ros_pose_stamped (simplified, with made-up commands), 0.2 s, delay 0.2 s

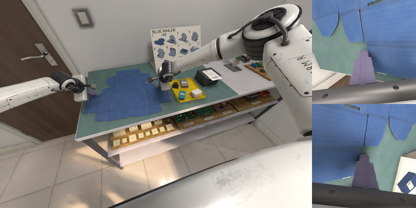R 677 -219 868, 58 -7 -81, 80 -9 59, 0. L 726 208 868, 58 -7 -81, -80 9 -59, 0. Base. Head -17 49. Camera 144 -23 1325, 63 -20 -75, -30 -95 0
right_pose: {position: {x: 0.6774, y: -0.2186, z: 0.8679}, orientation: {x: 0.710, y: 0.632, z: 0.206, w: 0.230}}
right_gripper: {position: 0.0000}
left_pose: {position: {x: 0.7262, y: 0.2081, z: 0.8681}, orientation: {x: -0.632, y: 0.711, z: -0.232, w: 0.204}}
left_gripper: {position: 0.0000}
base: {forward: 0.0000, left: 0.0000, turn_left: 0.000}
head: {pan: -0.302, tilt: 0.850}

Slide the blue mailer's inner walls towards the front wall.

right_pose: {position: {x: 0.6444, y: -0.2162, z: 0.8640}, orientation: {x: 0.691, y: 0.657, z: 0.209, w: 0.218}}
left_pose: {position: {x: 0.6661, y: 0.2119, z: 0.8644}, orientation: {x: -0.658, y: 0.691, z: -0.218, w: 0.205}}
base: {forward: -0.0001, left: 0.0000, turn_left: 0.000}
head: {pan: -0.300, tilt: 0.849}
